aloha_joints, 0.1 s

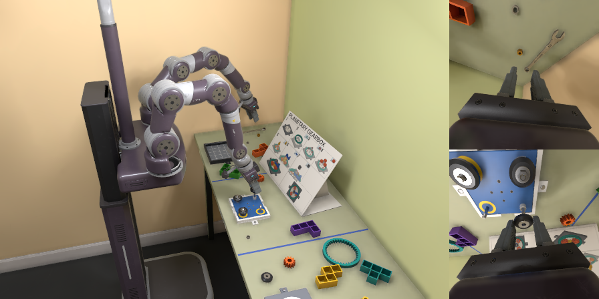R joints -9 14 65 90 2 -11 -1, 423 -129 79, 36 5 -93, -16 99 0, 38. L joints 23 51 22 67 -1 18 0, 586 417 116, 34 15 -93, -39 92 1, 31. Torso joints 774. Base. Camera 27 -1323 1040, 19 83 -52, 97 -23 -2
[0.408, 0.898, 0.380, 1.161, -0.010, 0.319, 0.003, 0.33, -0.166, 0.242, 1.136, 1.577, 0.028, -0.186, -0.019, 0.40, 0.774, 0.000, 0.000, 0.000]

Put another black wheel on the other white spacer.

[0.385, 1.019, 0.329, 1.039, -0.016, 0.365, 0.013, 0.33, -0.166, 0.241, 1.136, 1.578, 0.027, -0.186, -0.019, 0.39, 0.774, 0.000, 0.000, 0.000]
